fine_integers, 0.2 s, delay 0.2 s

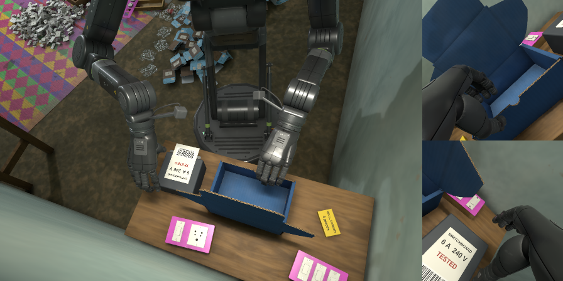R 517 -188 142, 0 0 -100, 100 -9 0, 96, tips 15 -10 124, 21 103 125, 4 104 125, -12 104 122, -28 101 104. L 514 106 106, 33 -10 -94, -83 45 -34, 39, tips 15 -20 124, 21 -73 125, 4 -75 125, -12 -74 122, -27 -76 109. Base. Camera 763 60 865, -41 -13 -90, -4 99 -13
51737,-18782,14202,-23126,-21227,34,9600,1517,-968,12379,2106,10323,12505,398,10391,12525,-1246,10382,12167,-2763,10111,10405,51432,10627,10630,-14857,24704,-3782,3878,1527,-2042,12411,2085,-7340,12517,412,-7500,12546,-1238,-7365,12167,-2745,-7576,10901,0,0,0

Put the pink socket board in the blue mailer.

51734,-18792,14208,-23127,-21226,31,9600,1513,-917,12427,2110,10267,12523,396,10385,12531,-1254,10373,12161,-2756,10218,10379,51396,10758,7962,-14852,24694,-3804,2566,1507,-2609,12437,2085,-6601,12497,416,-6774,12499,-1236,-6594,12166,-2752,-6766,10886,-7,-4,1
